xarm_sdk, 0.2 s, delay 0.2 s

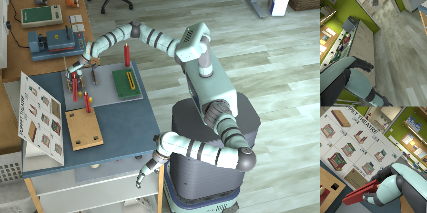R 682 -260 198, 12 13 -98, 99 -1 12, 18, tips 13 22 104, 17 53 105, 3 53 105. L 462 402 203, 0 0 -100, -91 -42 0, 81, tips 13 10 103, 18 -89 104, 3 -90 105. Base. Camera 676 1229 1525, -20 -66 -72, -96 27 3
right.set_servo_cartesian([682.2, -259.9, 197.8, 173.1, -7.4, 90.3])
right.set_gripper_position(191)
right.move_thumb(12.8, 22.3, 104.4)
right.move_index(17.4, 52.8, 105.4)
right.move_middle(2.9, 53.1, 105.2)
left.set_servo_cartesian([462.3, 402.0, 203.3, -180.0, 0.1, -65.1])
left.set_gripper_position(850)
left.move_thumb(12.7, 10.3, 103.3)
left.move_index(17.8, -89.0, 104.3)
left.move_middle(3.4, -89.5, 105.2)
base.move(0.0, 0.0, 0.0)

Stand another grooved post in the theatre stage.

right.set_servo_cartesian([712.0, -201.9, 170.2, 171.5, -8.8, 93.1])
right.set_gripper_position(37)
right.move_thumb(13.0, 30.2, 102.5)
right.move_index(17.2, 48.3, 104.2)
right.move_middle(3.1, 50.3, 104.1)
left.set_servo_cartesian([462.3, 402.6, 203.0, -180.0, 0.1, -65.1])
